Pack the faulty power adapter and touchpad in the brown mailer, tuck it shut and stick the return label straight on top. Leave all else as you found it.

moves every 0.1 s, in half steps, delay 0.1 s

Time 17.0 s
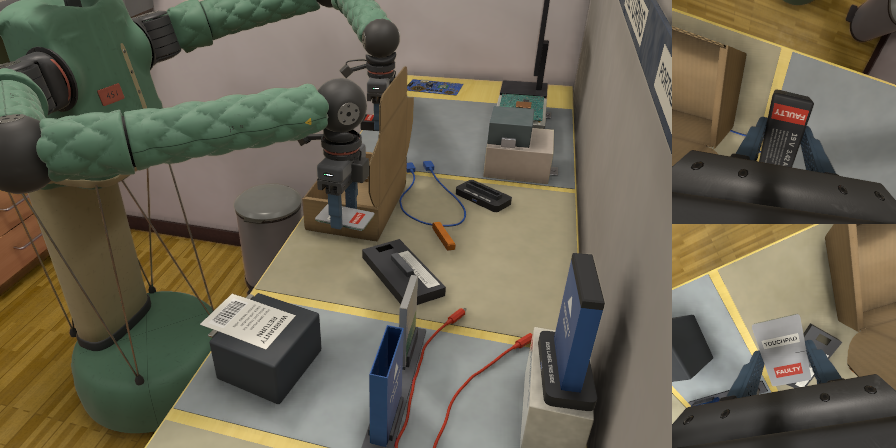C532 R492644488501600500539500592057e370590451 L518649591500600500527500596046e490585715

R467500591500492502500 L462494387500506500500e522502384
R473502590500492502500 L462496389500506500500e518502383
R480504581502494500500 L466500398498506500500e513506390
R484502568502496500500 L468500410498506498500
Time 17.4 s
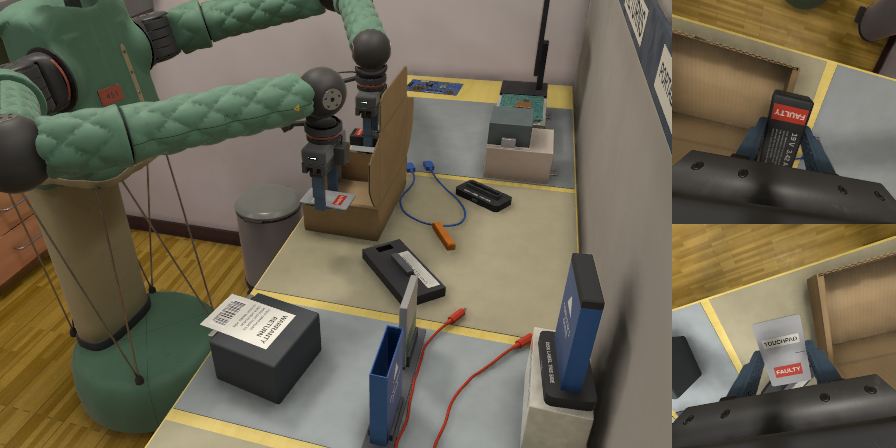C532 R487645504500600500535500594057e371589452 L512649571500600501530499595046e494584694

R486502549 L476500433
R491498532500498500500 L484498458500502498500
L493496483500502500500
R499496508 L495496497
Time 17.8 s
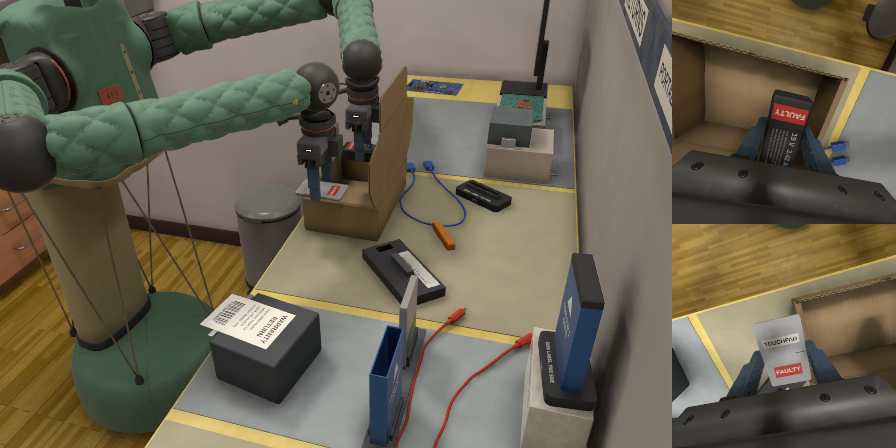C532 R485646513500600500533499594057e373589453 L508650558500600501533499594046e494584683

L499496504498500500500
hold
hold
hold
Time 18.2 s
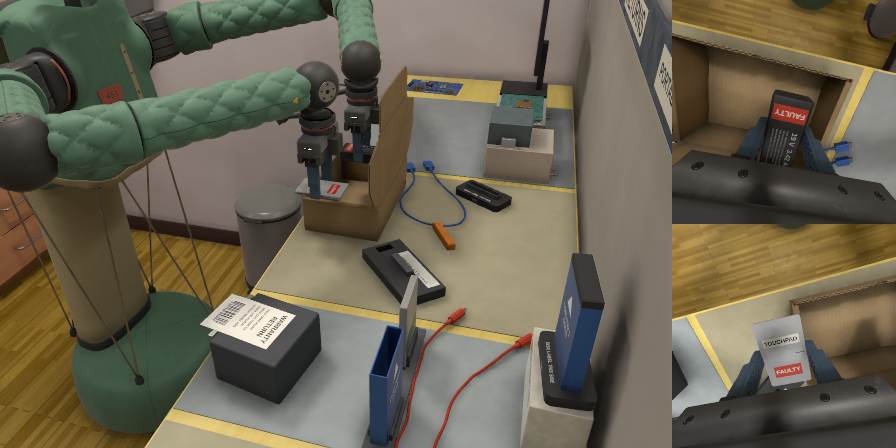C532 R485646513500600501533499594057e373589453 L508650557500600500533500594046e494584684

R499498504 L501496504
R499498506 L501498506
hold
hold
hold
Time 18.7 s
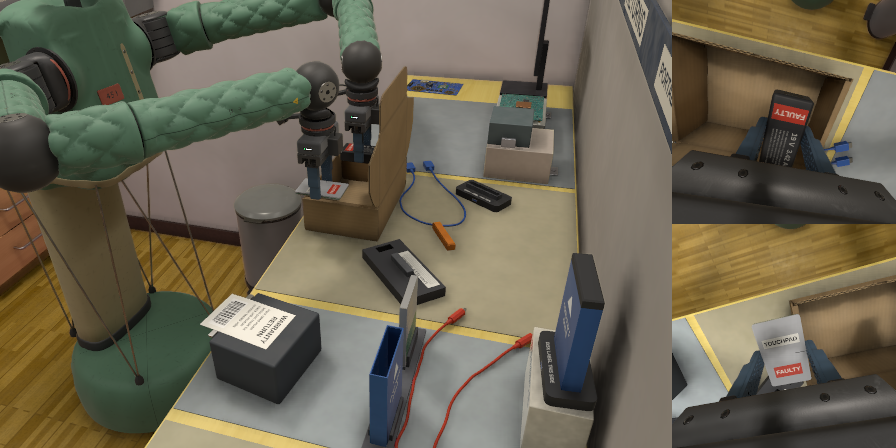C532 R485646513500600500533500594057e373590453 L508650558500600500533500594046e494585684

hold
L498504502
L500516502
L500536502
L500550502
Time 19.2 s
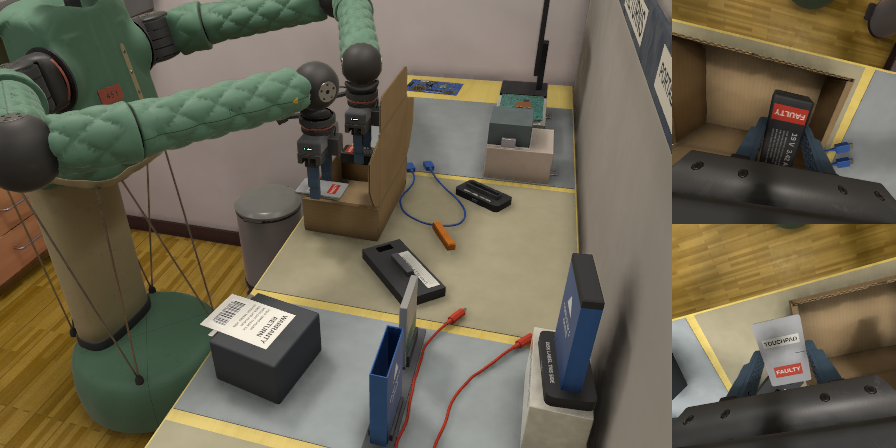C532 R485646513500600501533499594057e373590453 L508654558500600500533500594046e495587684

L500564502e505538485
L500568502
L498558502
L499548504
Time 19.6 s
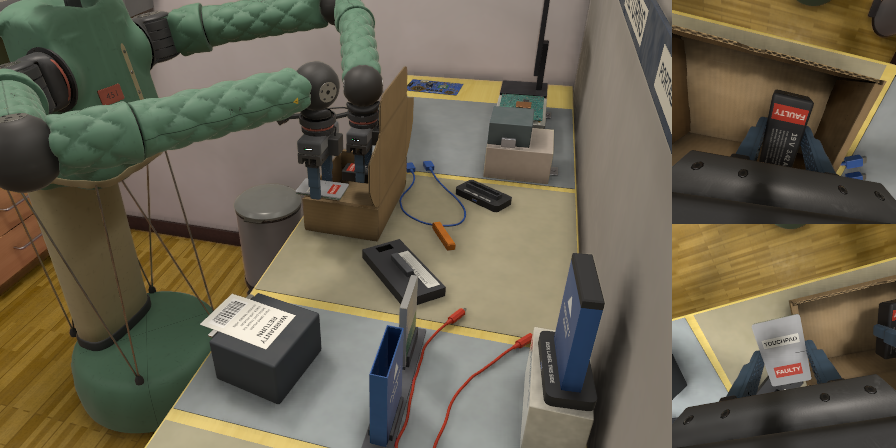C532 R485646513500600501533499594057e373590453 L508666558500600500533500594046e496593683

L499534504
L499522504
L498512502
L498506502500500500515
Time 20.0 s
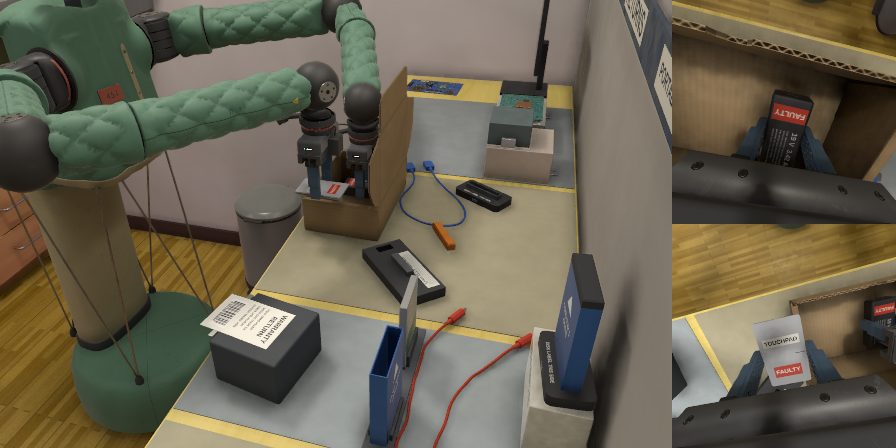C532 R485646513500600501533499594057e373590453 L508673558500600500533500594046e496596683

hold
hold
hold
R501496504 L500496502
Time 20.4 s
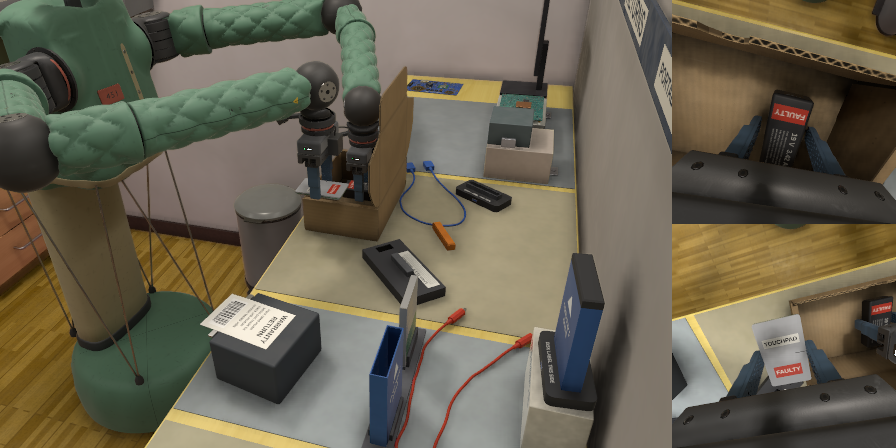C532 R485646513500600501533499594057e373590453 L508674558500600500533500594061e496597682

R501496506 L500488502
R504496509 L498478502
R507498517 L496454503
R510500523 L495432505
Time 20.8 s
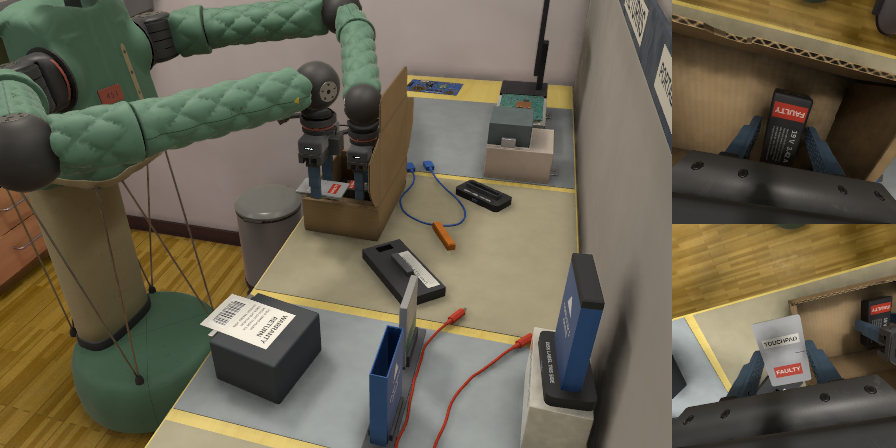C532 R486646514500600501533499594057e375590454 L508672558500600500533500594061e496595683

R513500526 L494414509500496500500e496466499
R515500528 L496412513498492502500e495464505
R516500532 L499420518499482504500
R516500532 L504438524497474507497
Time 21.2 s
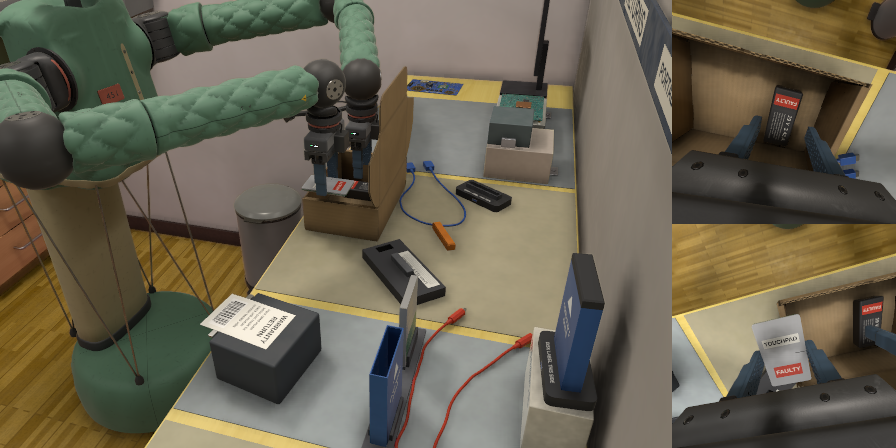C532 R489647519500600501533499594057e379590456 L508655559499600499529501596061e494586686

R515500530 L507452529495468509500
R517502529 L510456533495462509500
R517500529 L510460535495462509497
R515500528 L510460533495462509493
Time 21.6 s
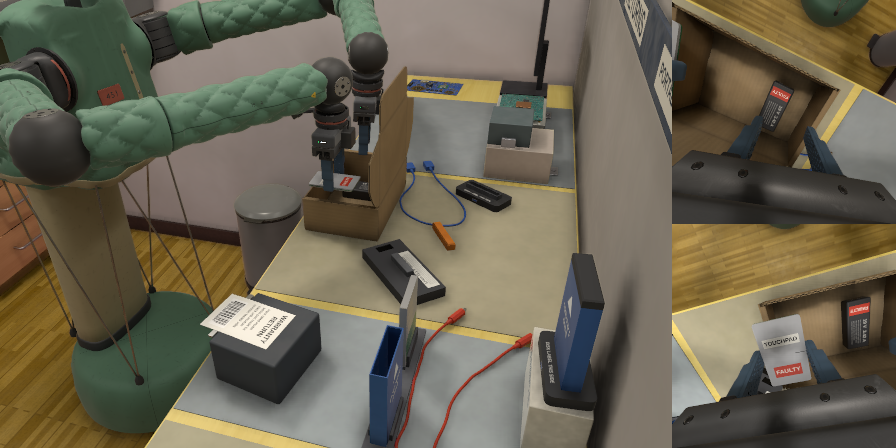C532 R493648525500600500533500594057e385590459 L509646565494600496505504600055e494584694

R513500528e537502524 L510458531495462509500
R513500530 L510454531497460509495
R515500528 L511454528497462509500
R515502528 L513458526495462509496e495492519
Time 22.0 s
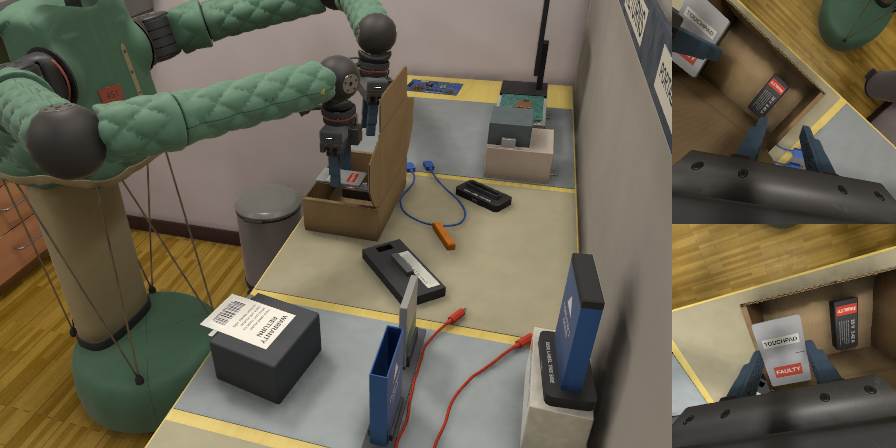C532 R496648531500600500533500594057e389590463 L512637571490599491477507597046e492582702

R517506525 L515458526495462509500
R514512524 L517458525495460509496
R513530518 L520460521495462509500
R512548510 L522462519495462509496
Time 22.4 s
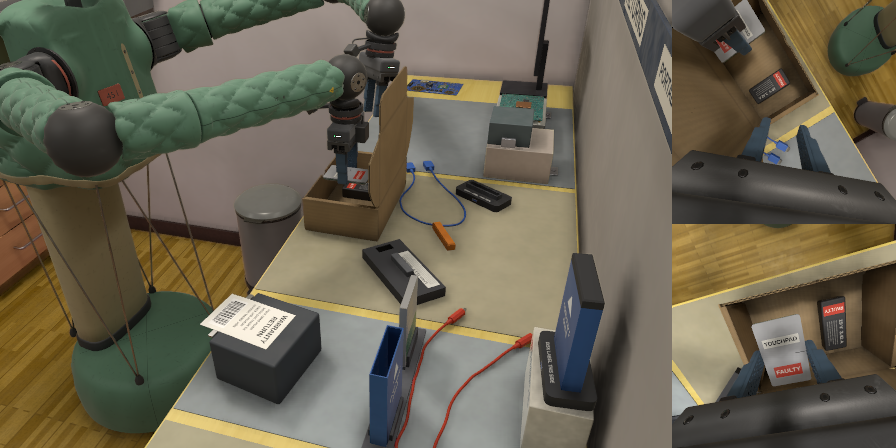C532 R500651536500600500533500594057e394592466 L516629576487598484451507587038e490579709

R509568503e525538514 L525464516497462509500
R506578497e522540512 L529466513497460509500
R502572498 L532468509495462509500
R498562498 L536470508495462507500
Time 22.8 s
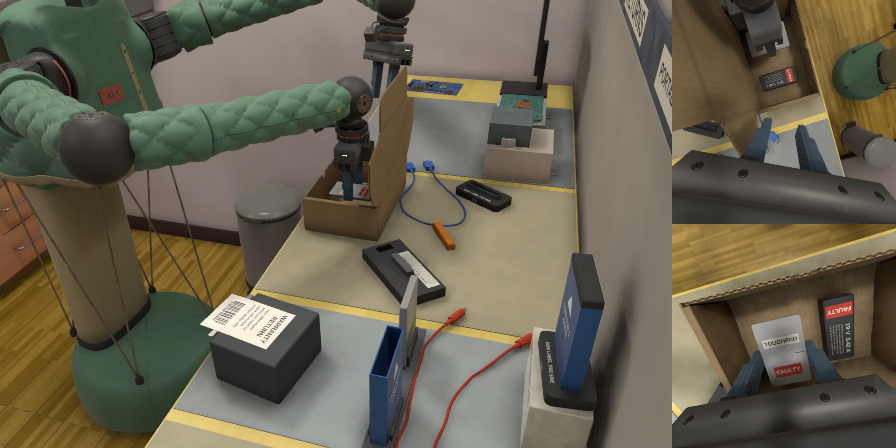C532 R502666536500600500533500594057e396598467 L522623580486596478429505570034e489577713

R498544500 L542474507495462507500
R496528501 L545478502497462507497e503498483
R498514500 L546484498497464509500e504500479
R498510498498500500516 L544486496497468507500e506502475
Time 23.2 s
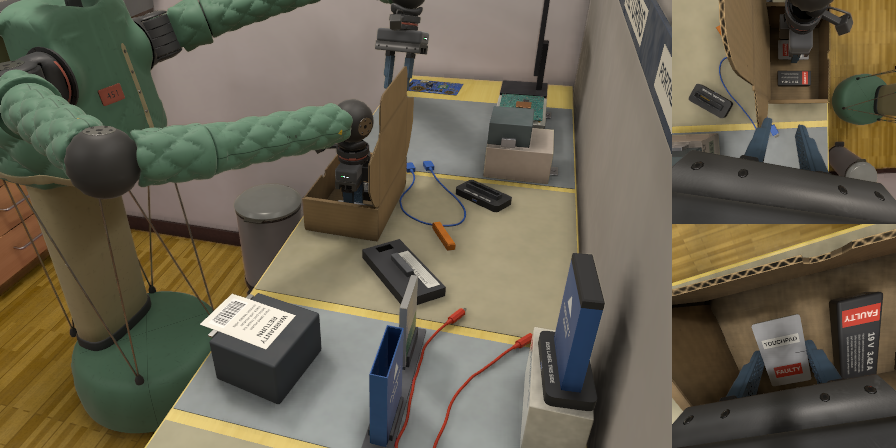C532 R502675537500600500533500594057e397602467 L531618581487595471412502548034e489576713

L534492496497476505497
L522494496498484502497
L509496496498492500497
L500496498500498500500
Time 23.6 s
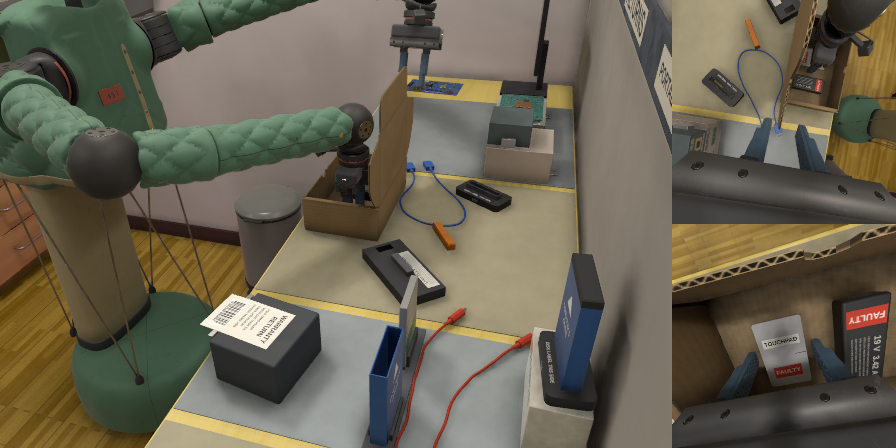C532 R502676536500600499533501594073e397603467 L538617580488594468406500533031e489576712

hold
hold
hold
hold
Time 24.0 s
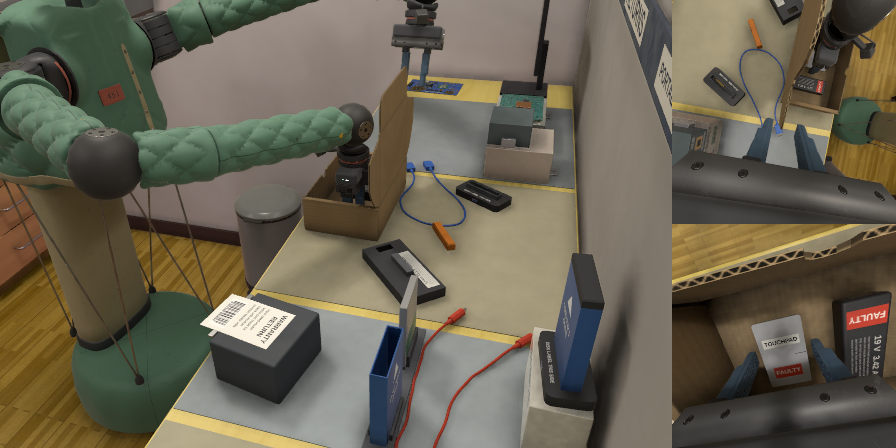C532 R502676536500600499533501594073e397603467 L538617580488594468406500533031e489576712

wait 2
R495498497 L495496497
hold
L495496497
hold
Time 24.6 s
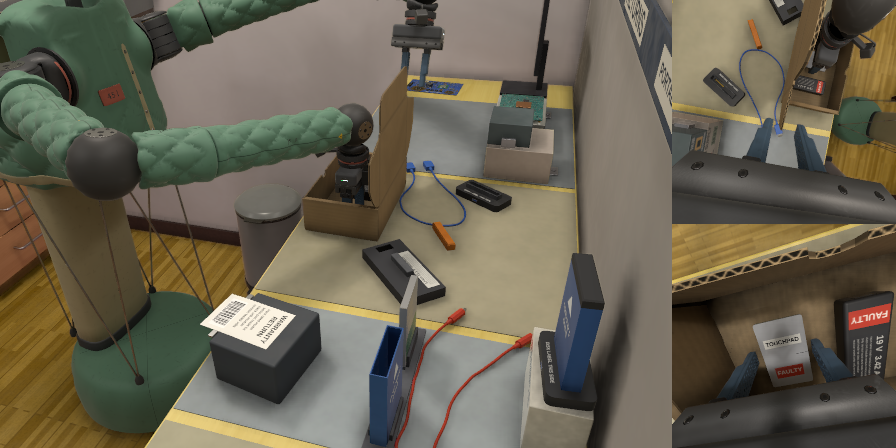C532 R502676536500600500533501594073e397603467 L538617580488594468406500533031e489576712

hold
R496488501
R496476501
R496452501e507486507
R494430499e503472506
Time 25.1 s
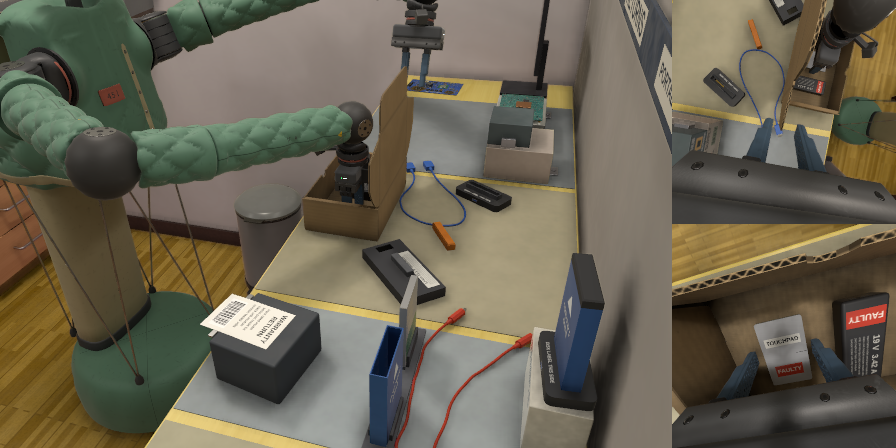C532 R502673536500600499533501594073e396601467 L538617580488594468406500533031e489576712

R493410495502498498500e496466501
R490408488503494495500e489474494
R489420472505486491500e477482484
R486440454506478489497e463494474
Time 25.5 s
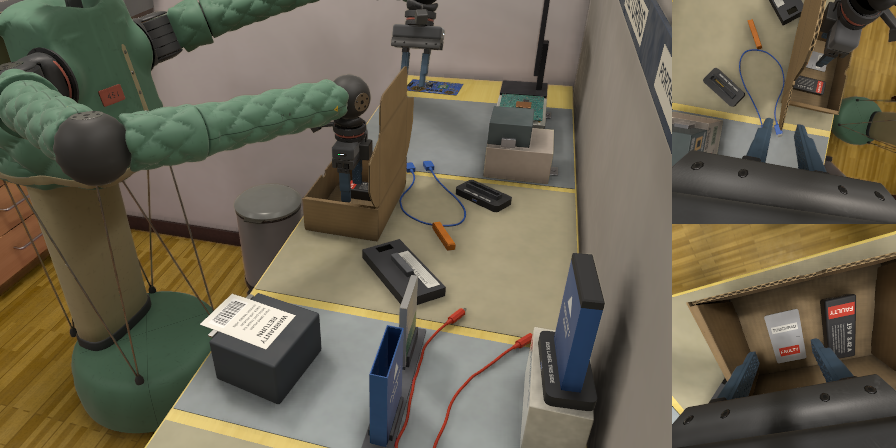C532 R501656535502600501530499595073e392593464 L538617580488594468406500533031e489575712

R485454440507472484500
R488462433509468482500
R490470433509468480494
R492470434511466480492
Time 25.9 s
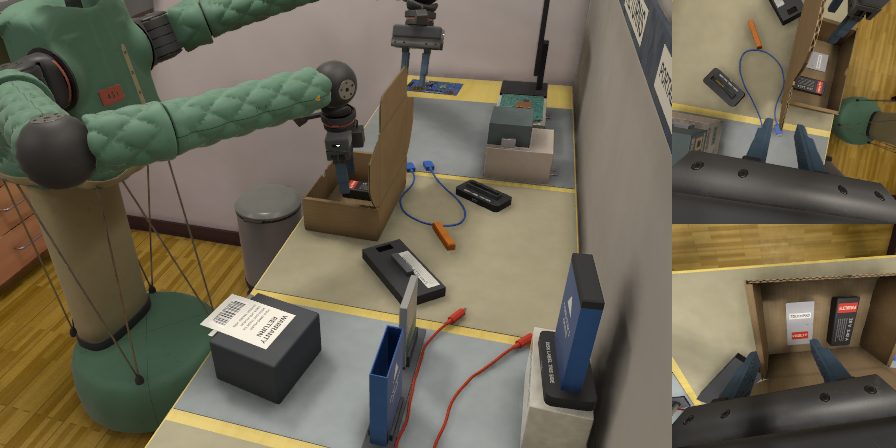C532 R498647523512599508509491599066e379594455 L538617580488594468406500533031e489576712

R493470440511466480494
R496470442509466480492e459522477
R498470445509466480500e466520482
R501468449509466480493
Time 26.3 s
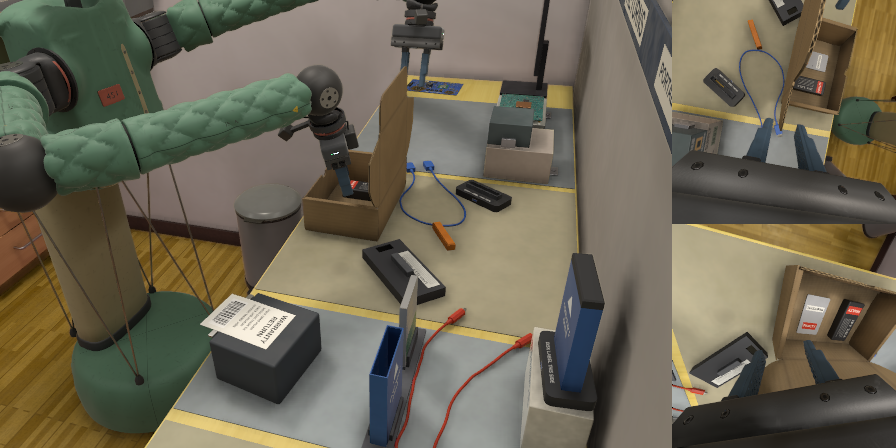C532 R498642510523595519484485597054e367598449 L538617580488594468406500533031e489576712

R502472453511466480500
R505474460511468480494
R506474466509466480500
R509474472509466480494
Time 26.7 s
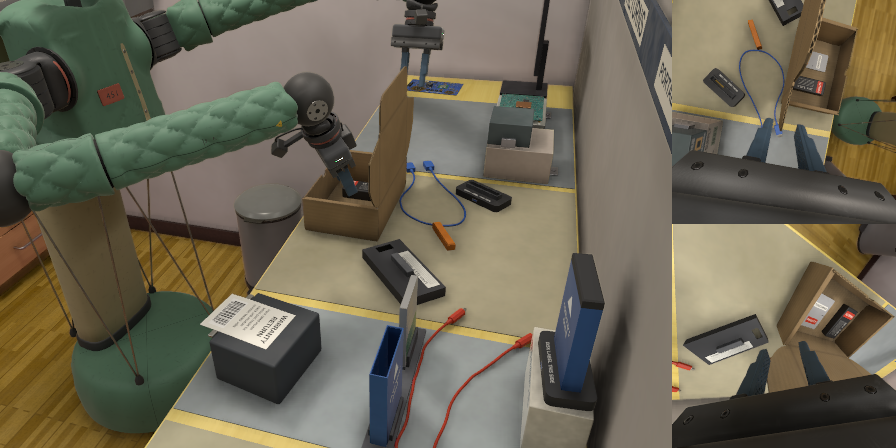C532 R499636500530590532459482589041e361603446 L538617580488594468406500533031e489576712

R510476476509466480500
R510478478511468480497e513530504
R511480484509468480500e517528505
R512480488508466478500e522528508
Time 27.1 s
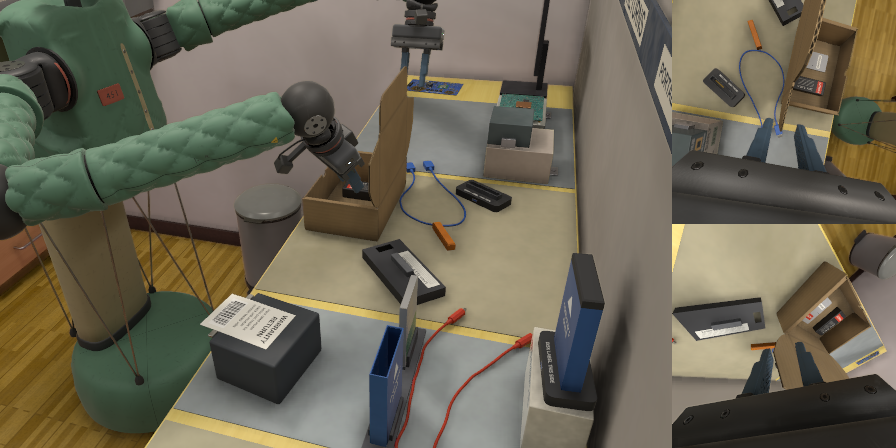C532 R501632495533583546436483575032e360608445 L538617579488594468406500533031e489575712

R513482494508466478500e528530511
R513480496511466480500e535528514
R512484498511466480500
R512486500509466480500
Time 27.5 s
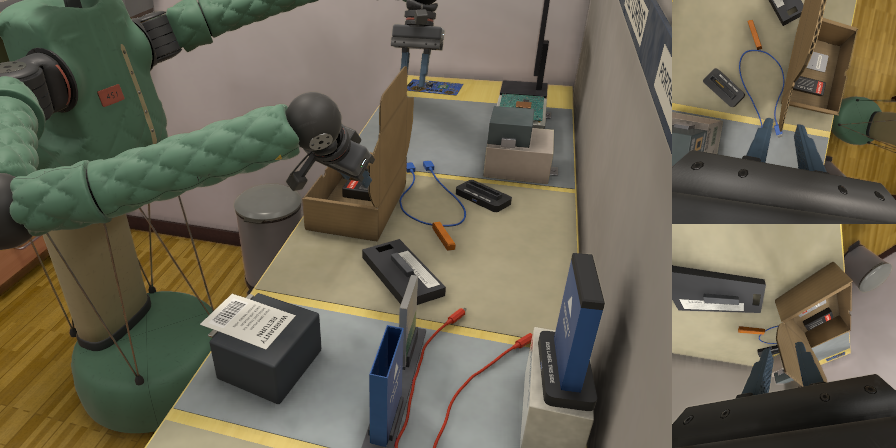C532 R504629493531574559418490556032e363613447 L538617579488594468406500533031e489576712

R511486502507470482500
R511486504507472484500
R507490503506480487500
R503494504505486491500
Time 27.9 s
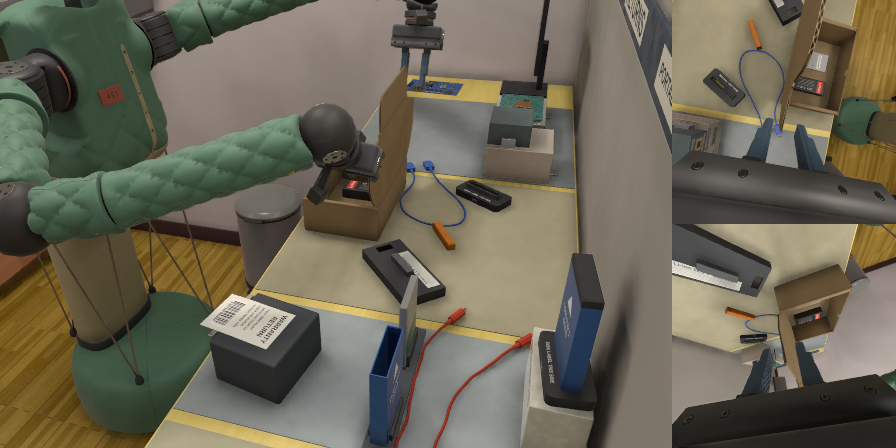C532 R507627493526567569407498537032e368617449 L538617579488594468406500533031e489576712

R500494502
hold
hold
hold
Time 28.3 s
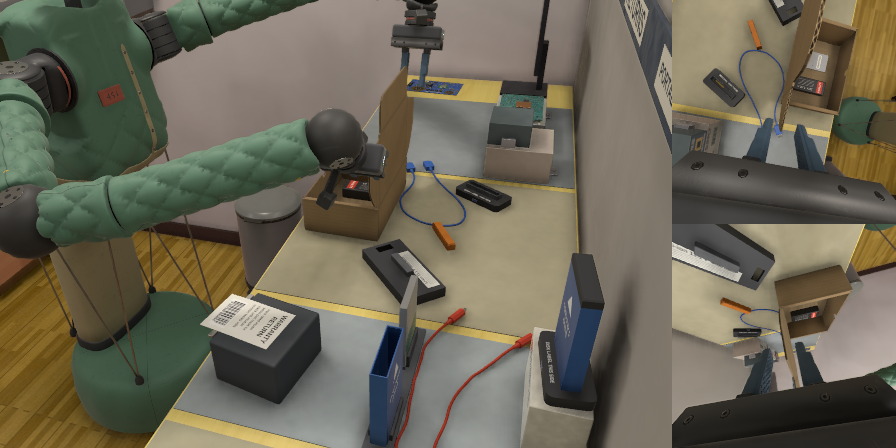C532 R507627493525565571406500533032e369618449 L538617580488594468406500533031e489576712

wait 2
R499496504
hold
R499496504
hold
